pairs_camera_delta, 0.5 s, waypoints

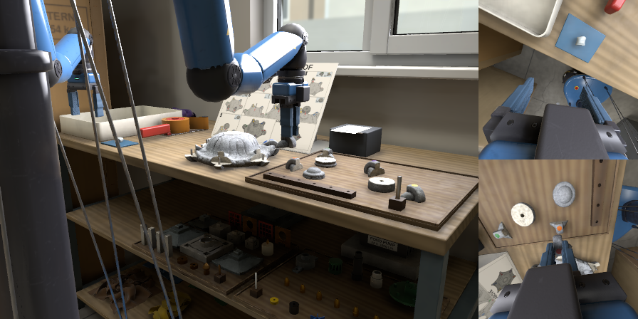R 128 -71 1017, 1 97 25, -63 20 -75, 18. L -489 -152 1289, 1 97 26, 90 10 -43, 94. Base. Camera 296, -1 -97 -25

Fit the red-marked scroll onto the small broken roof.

R: position x=-43 y=+2 z=+19 rotation rx=+0.3 ry=+6.8 rz=+2.1 grip=-10 | L: position x=+0 y=+0 z=+0 | base forward=+0 left=+0 turn_left=+0.0
